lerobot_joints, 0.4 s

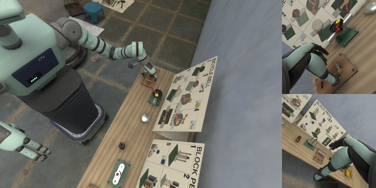R joints 118 81 -59 118 -126 117 -154, 458 -194 346, 0 0 -100, 100 0 0, 81, tips 13 -10 103, 18 89 104, 3 90 105. L joints 31 35 14 115 71 -124 58, 527 368 55, 1 1 -100, -99 -13 -1, 47, tips 14 -1 100, 14 -81 102, 4 -40 82. Torso joints 176. Base. Camera 708 -102 751, -20 43 -88, 84 54 7
{"right_j1.pos": 118.1, "right_j2.pos": 80.8, "right_j3.pos": -59.2, "right_j4.pos": 117.6, "right_j5.pos": -126.0, "right_j6.pos": 116.8, "right_j7.pos": -153.9, "right_grip.pos": 100, "right_thumb_x.pos": 12.6, "right_thumb_y.pos": -10.3, "right_thumb_z.pos": 103.3, "right_index_x.pos": 17.8, "right_index_y.pos": 89.0, "right_index_z.pos": 104.3, "right_middle_x.pos": 3.4, "right_middle_y.pos": 89.6, "right_middle_z.pos": 105.3, "left_j1.pos": 31.1, "left_j2.pos": 35.1, "left_j3.pos": 14.1, "left_j4.pos": 115.0, "left_j5.pos": 71.1, "left_j6.pos": -123.9, "left_j7.pos": 58.2, "left_grip.pos": 58, "left_thumb_x.pos": 13.8, "left_thumb_y.pos": -1.1, "left_thumb_z.pos": 100.4, "left_index_x.pos": 13.8, "left_index_y.pos": -81.0, "left_index_z.pos": 102.3, "left_middle_x.pos": 4.3, "left_middle_y.pos": -40.0, "left_middle_z.pos": 81.8, "t1.pos": 176.3, "forward.pos": 0.0, "left.pos": 0.0, "turn_left.pos": 0.0}

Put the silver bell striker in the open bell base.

{"right_j1.pos": 118.1, "right_j2.pos": 80.8, "right_j3.pos": -59.2, "right_j4.pos": 117.6, "right_j5.pos": -126.0, "right_j6.pos": 116.9, "right_j7.pos": -153.9, "right_grip.pos": 100, "right_thumb_x.pos": 12.6, "right_thumb_y.pos": -10.3, "right_thumb_z.pos": 103.3, "right_index_x.pos": 17.8, "right_index_y.pos": 89.0, "right_index_z.pos": 104.3, "right_middle_x.pos": 3.4, "right_middle_y.pos": 89.6, "right_middle_z.pos": 105.3, "left_j1.pos": 31.1, "left_j2.pos": 35.1, "left_j3.pos": 14.1, "left_j4.pos": 115.0, "left_j5.pos": 71.1, "left_j6.pos": -123.9, "left_j7.pos": 58.2, "left_grip.pos": 100, "left_thumb_x.pos": 13.3, "left_thumb_y.pos": 9.6, "left_thumb_z.pos": 103.3, "left_index_x.pos": 17.3, "left_index_y.pos": -88.4, "left_index_z.pos": 104.2, "left_middle_x.pos": 3.3, "left_middle_y.pos": -88.3, "left_middle_z.pos": 104.6, "t1.pos": 176.2, "forward.pos": 0.0, "left.pos": 0.0, "turn_left.pos": 0.0}
